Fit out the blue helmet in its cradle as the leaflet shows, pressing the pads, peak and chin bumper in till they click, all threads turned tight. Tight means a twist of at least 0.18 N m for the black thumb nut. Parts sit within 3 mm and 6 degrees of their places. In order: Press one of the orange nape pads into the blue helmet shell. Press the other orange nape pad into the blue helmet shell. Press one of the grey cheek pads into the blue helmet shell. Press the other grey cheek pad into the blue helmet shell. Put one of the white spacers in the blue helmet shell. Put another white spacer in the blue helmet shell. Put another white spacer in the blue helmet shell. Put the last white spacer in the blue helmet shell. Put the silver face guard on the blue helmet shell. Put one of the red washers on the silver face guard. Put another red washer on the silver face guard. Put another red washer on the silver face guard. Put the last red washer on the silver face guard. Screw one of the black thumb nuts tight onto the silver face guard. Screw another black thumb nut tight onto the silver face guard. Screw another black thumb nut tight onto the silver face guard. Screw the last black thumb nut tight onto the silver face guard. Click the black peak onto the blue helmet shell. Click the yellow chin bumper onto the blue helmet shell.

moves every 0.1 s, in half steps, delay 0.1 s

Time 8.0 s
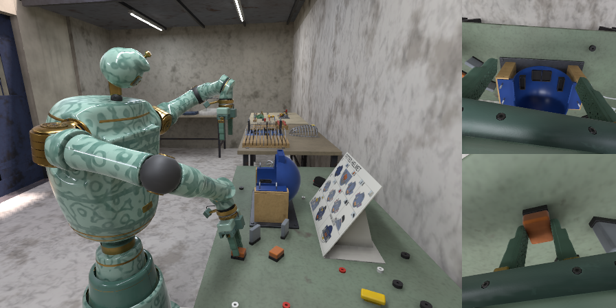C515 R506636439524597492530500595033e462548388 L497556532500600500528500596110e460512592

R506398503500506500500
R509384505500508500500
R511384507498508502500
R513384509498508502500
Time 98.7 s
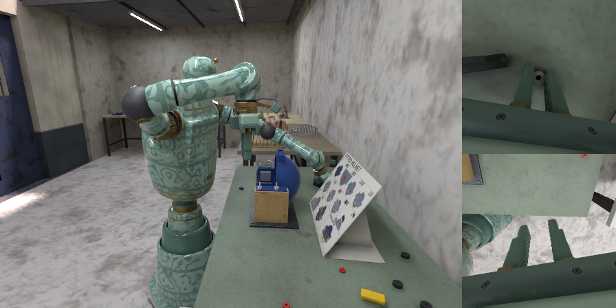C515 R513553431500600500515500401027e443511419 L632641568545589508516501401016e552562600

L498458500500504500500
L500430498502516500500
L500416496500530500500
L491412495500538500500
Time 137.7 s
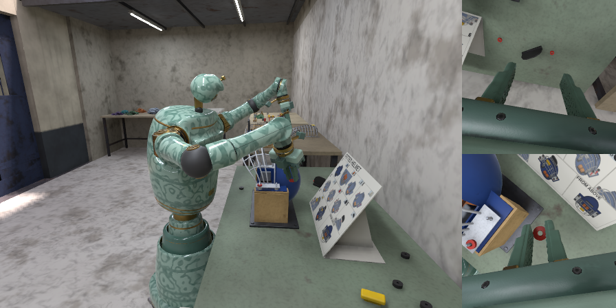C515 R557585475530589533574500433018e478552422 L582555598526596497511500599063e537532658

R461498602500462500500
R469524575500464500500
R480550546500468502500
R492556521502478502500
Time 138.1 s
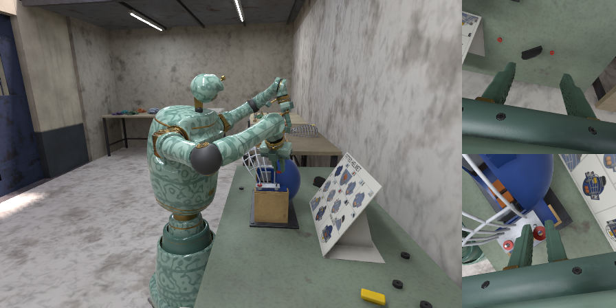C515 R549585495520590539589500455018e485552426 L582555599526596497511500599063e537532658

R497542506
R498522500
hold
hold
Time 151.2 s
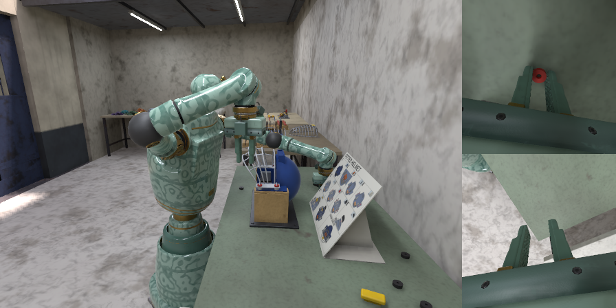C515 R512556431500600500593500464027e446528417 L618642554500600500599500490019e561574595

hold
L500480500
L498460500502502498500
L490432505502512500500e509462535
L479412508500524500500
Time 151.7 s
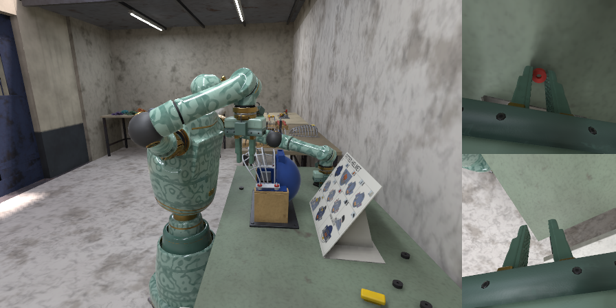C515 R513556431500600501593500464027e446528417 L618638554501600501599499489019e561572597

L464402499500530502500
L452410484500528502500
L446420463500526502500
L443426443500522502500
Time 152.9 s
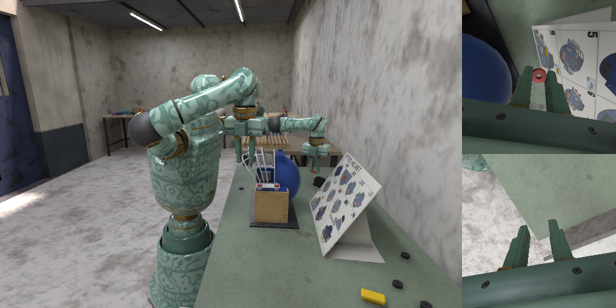C515 R512556431500600500593500464027e446528417 L596597527501600501581499441019e562552590

L500498500
hold
hold
B499498505
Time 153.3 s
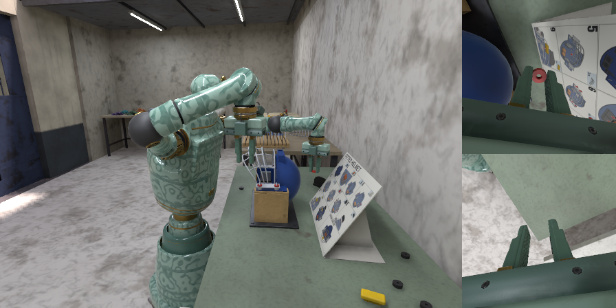C515 R512556431500600500593500464027e446528417 L596597527501600501581499441019e562552590

B498494513
B497489523
B497484532
B496479541
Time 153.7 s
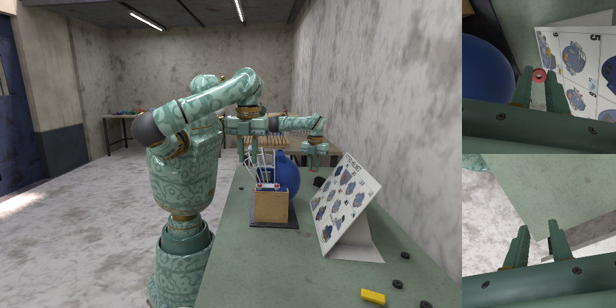C515 R515556431500600500594500467027e450528416 L596597530501600501583499444019e560552592

B494475549
B493472557
B493468564
B493465570
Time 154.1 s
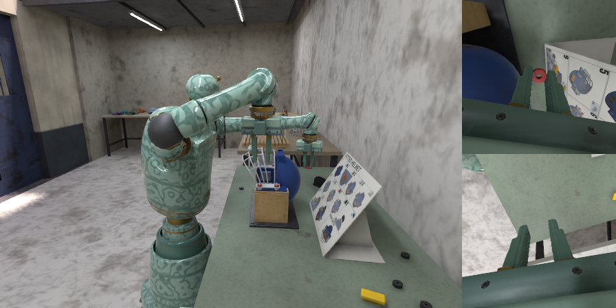C515 R526556434500600500598500480027e463528410 L592597543501600501590499456019e548552599

B493462575
B493461578
B492459582
B492458585
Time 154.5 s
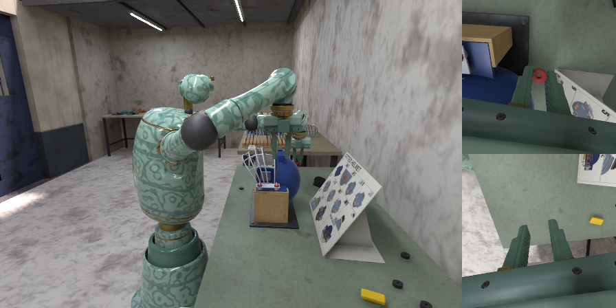C515 R542556442500600500600500502027e486528405 L584597562501600501597499476019e529552608

B492458584
B492458583
B492458584
B492459582
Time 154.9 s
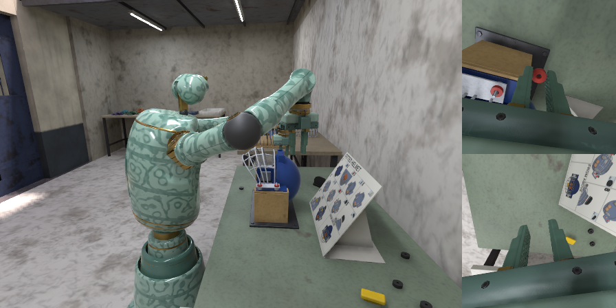C515 R560556456500600500596500529027e519528406 L567597584501600501600499503019e498552612

B493462577
B493465571
B493467565
B493470559
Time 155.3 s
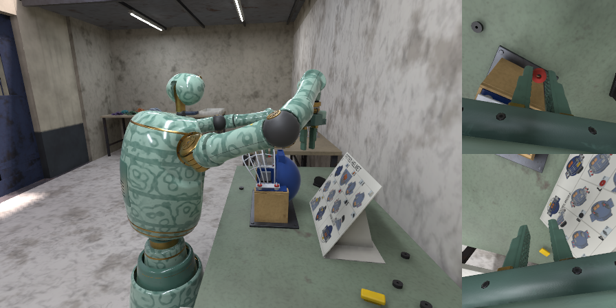C515 R570556470500600500588500547027e537528411 L552597596500600501597499523019e482552611

B494474551
B495479543
B496483535
B497487526
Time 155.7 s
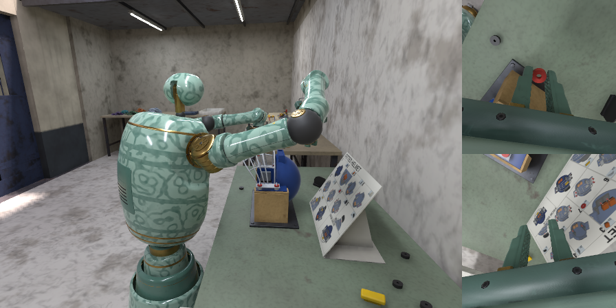C515 R575556481499600500580500560027e552528418 L538597603500600502593499538019e467552607

B498492517
hold
hold
hold
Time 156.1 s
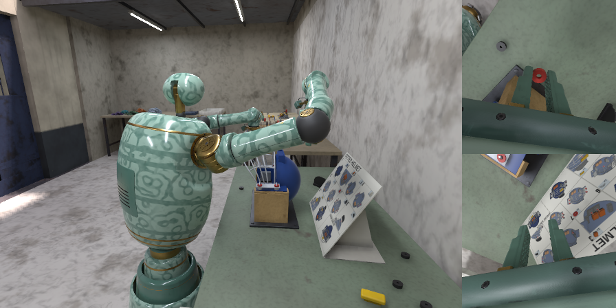C515 R577556485499600500577500564027e557528421 L533597605500600502590499543019e462552605

hold
L503494484500506500500
L505486465500512500500
L509468441500522500500
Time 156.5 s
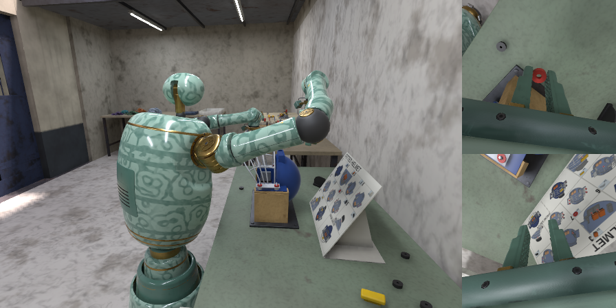C515 R577556485500600500577500564027e557528421 L534596603500600501592499540019e463551605

L511456423500530500500
L512452411500534500500
L512456407500534502500
L509470403500536502500
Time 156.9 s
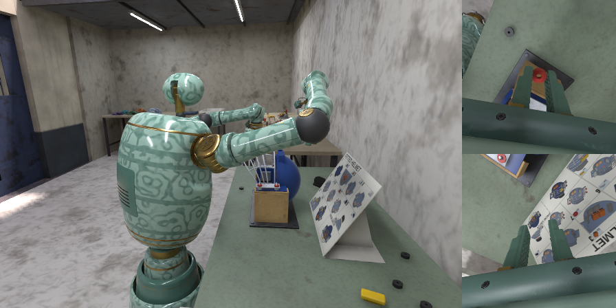C515 R577556485500600500577500564027e557528421 L536589589500600502597499523019e466547601

L508490407498536500500
L506522427498532500500
L504546453498528500500
L502550478500518500500
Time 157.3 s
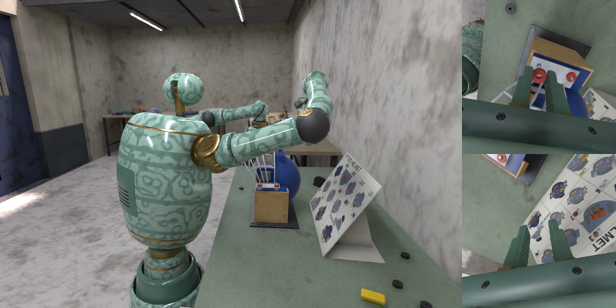C515 R577556485500600500577500564027e557528421 L538587571500600502600500498019e472546595

L499538492500508500500
L498520500
hold
L500500500
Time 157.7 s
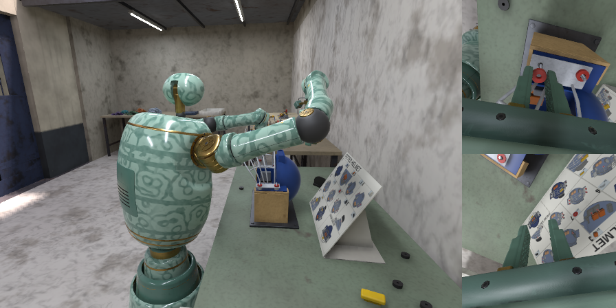C515 R577556485500600500577500564027e557528421 L538595568500600502599500490019e473552595

hold
hold
L502504500
L502508502
L502512502498500500500
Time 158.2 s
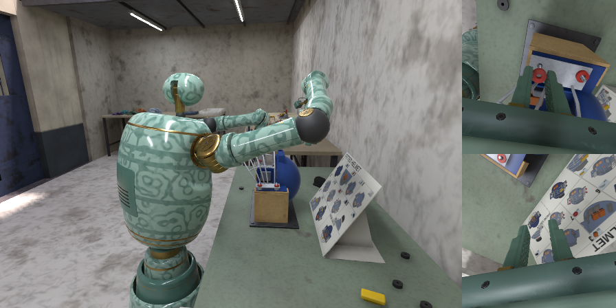C515 R577556485500600500577500564027e557528421 L539596568500600502599500490019e473552594

L500514502
L500518500
L500522500
L500520500
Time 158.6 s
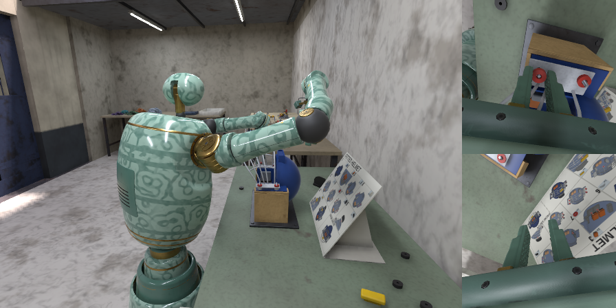C515 R577556485500600500577500564027e557528421 L539599568500600501599500490019e473554595

L500514500
L500506500
hold
hold
L500502500500500500510
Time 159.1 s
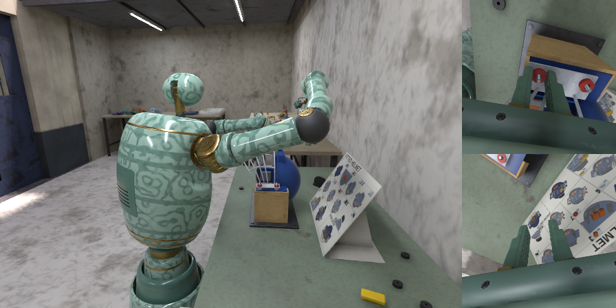C515 R577556485500600500577500564027e557528421 L539601569500600501599500490019e473556595

L500496498500500500508
L500480498
L496464502
L478452520
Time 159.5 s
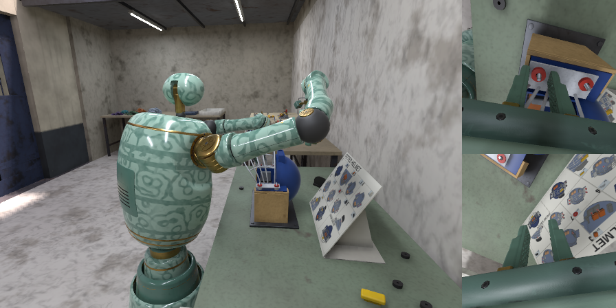C515 R577556485499600500577500564027e557528421 L539600568500600501599500490027e473555595

L457456540
L439490556
L429528563500500500517
L427556561
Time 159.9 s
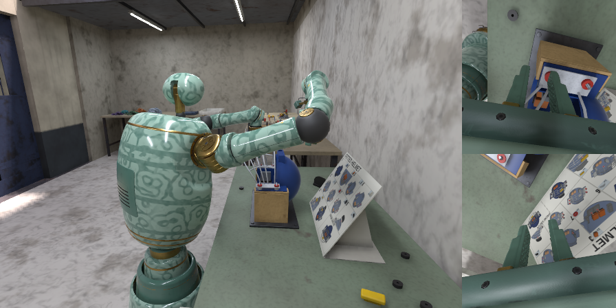C515 R577556485500600500577500564027e557528421 L531593575500600501599500490027e466551602

L433570554
L445584539
L462596523e457576514
L479602510
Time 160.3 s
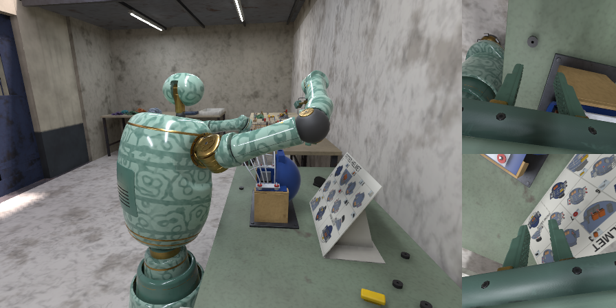C515 R577556485500600500577500564027e557528421 L517609587500600501599500490044e449565613

L492600505
L500576502
L500548500
L500522498
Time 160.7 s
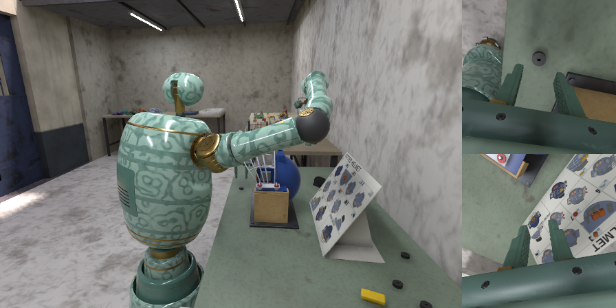C515 R577556485500600500577500564027e557528421 L515627588500600501599501490044e447575611

hold
hold
hold
L498516500
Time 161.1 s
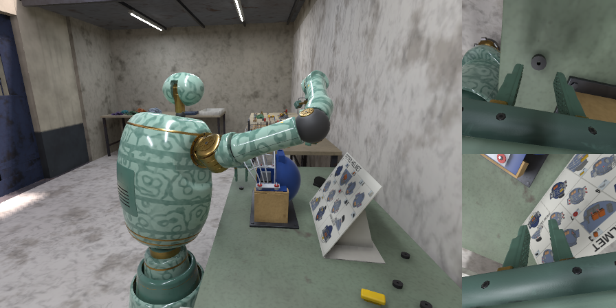C515 R577556485500600500577500564027e557528421 L515630588500600501599500490044e447577611

L498532500
L498542500
L500542500502500500500
L500536500
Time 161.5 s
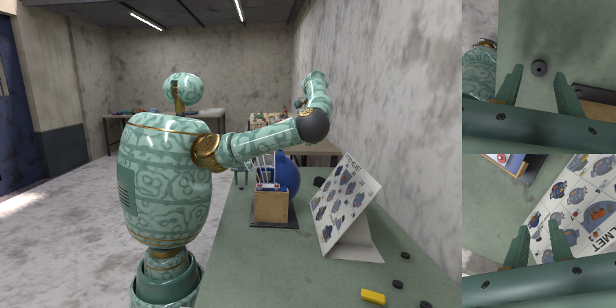C515 R577556485500600500577500564027e557528421 L515636588500600501599500490044e446581610

L500524500
L498512500
hold
hold
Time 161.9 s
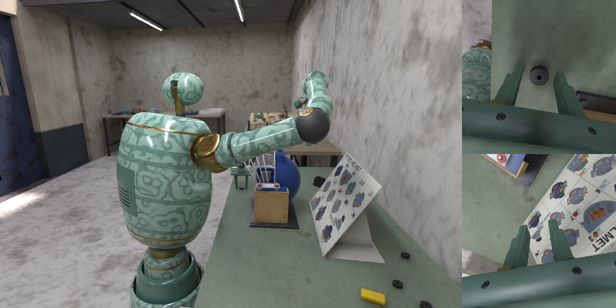C515 R577556485500600500577500564027e557528421 L514641588500600502599501490044e446584608

L500498500500500500460
L500498500500500500460
L500498500500500500465
L500500500
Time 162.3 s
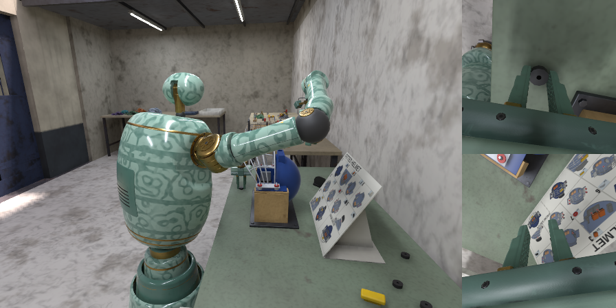C515 R577556485500600500577500564027e557528421 L515641588500600502599501490024e446584609

hold
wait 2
L500480500
L500458500
L500428498
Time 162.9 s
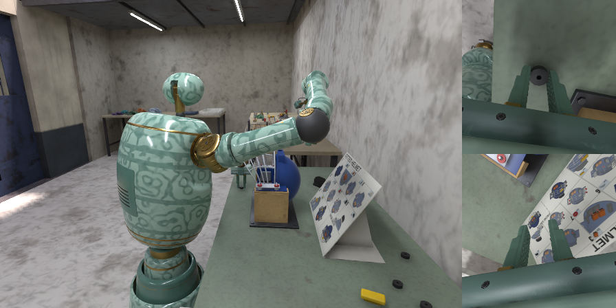C515 R577556485500600500577500564027e557528421 L515638588500600502599500490024e446583609

L501408494
L509396485
L516394478
L524396472
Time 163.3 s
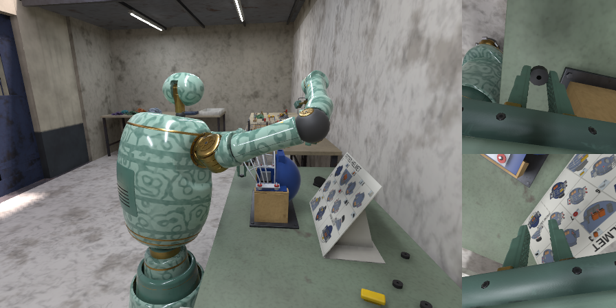C515 R577556485500600500577500564027e557528421 L516619586500600502599500490024e449572612

L531400467
L539406464
L547410462
L557416459
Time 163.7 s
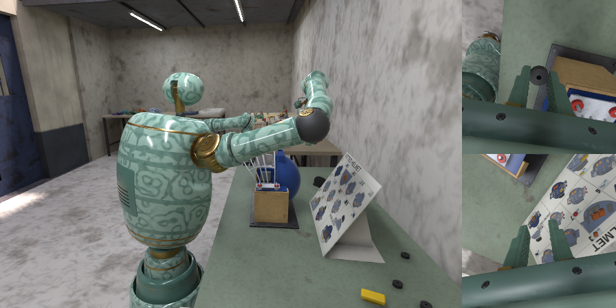C515 R577556485500600500577500564027e557528421 L523598579500600501599500490024e457556609

L560430456
L560470456e555486445
L553512461
L532536477
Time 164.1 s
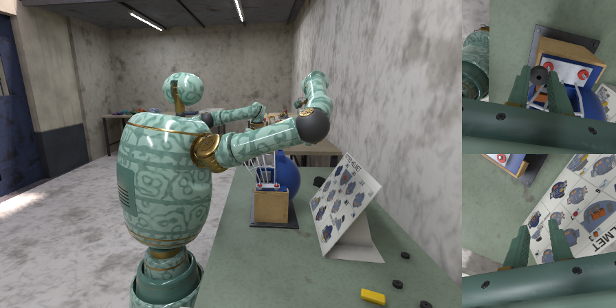C515 R577556485500600500577500564027e557528421 L537589569499600501599501490024e472548595

L511536493500500498500
L500524500
L498510502
hold
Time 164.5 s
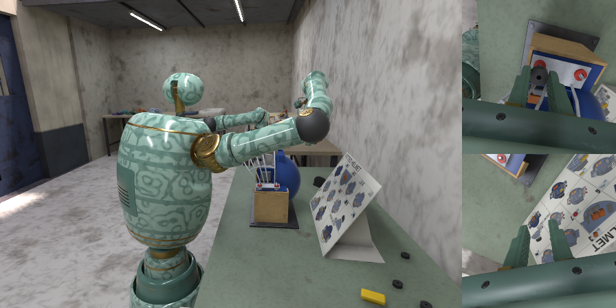C515 R577556485500600500577500564027e557528421 L538594569500600501599500490024e473551595

hold
hold
hold
L498500500
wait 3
L500502500
L502506500498500500500
L502510498
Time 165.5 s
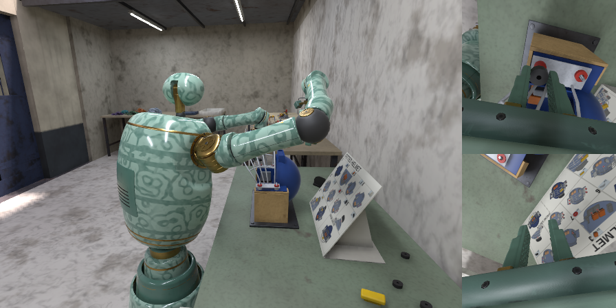C515 R577556485500600500577500564027e557528421 L538594569500600501599500490024e472552595

L500512498
L500512500
L500512502
L498514500
